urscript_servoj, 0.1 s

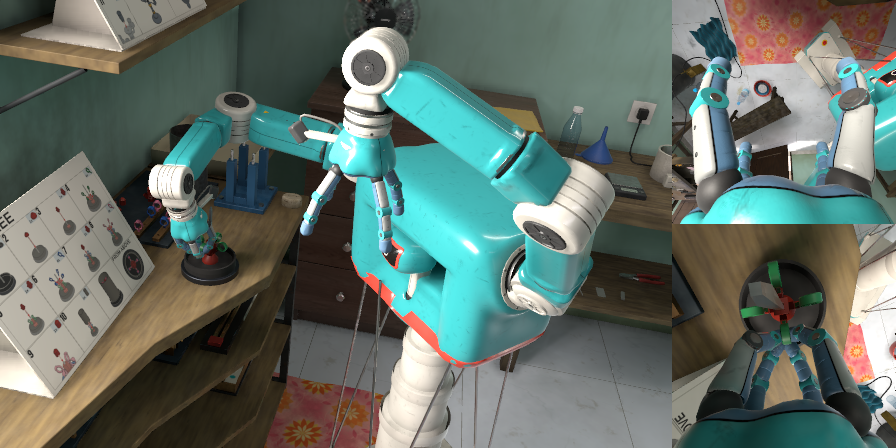R joints 87 66 -82 96 105 -103 -22, 427 -334 892, -34 -19 -92, 29 91 -29, 1, tips 0 -6 123, 10 0 123, 0 8 124, -7 0 123. L joints 140 57 -92 71 -47 115 -41, 413 204 1260, 0 0 -100, 0 -100 0, 126, tips 0 73 123, 73 0 123, 0 -73 123, -73 0 123. Torso joints 354. Base. Camera 864 817 1679, -49 -72 -49, -85 51 10
servoj([1.5211, 1.1523, -1.4287, 1.6809, 1.8341, -1.7908, -0.3863]) # right
rq_move(253) # right
set_thumb([0.000, -0.006, 0.123]) # right
set_index([0.010, 0.000, 0.123]) # right
set_middle([0.000, 0.008, 0.124]) # right
set_ring([-0.007, 0.000, 0.123]) # right
servoj([2.4460, 0.9880, -1.5988, 1.2336, -0.8191, 2.0041, -0.7162]) # left
rq_move(0) # left
set_thumb([0.000, 0.073, 0.123]) # left
set_index([0.073, 0.000, 0.123]) # left
set_middle([0.000, -0.073, 0.123]) # left
set_ring([-0.073, 0.000, 0.123]) # left
set_torso([0.354])
set_base([0.000, 0.000, 0.0000])

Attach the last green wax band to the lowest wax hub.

servoj([1.5202, 1.1532, -1.4290, 1.6824, 1.8330, -1.7896, -0.3865]) # right
rq_move(255) # right
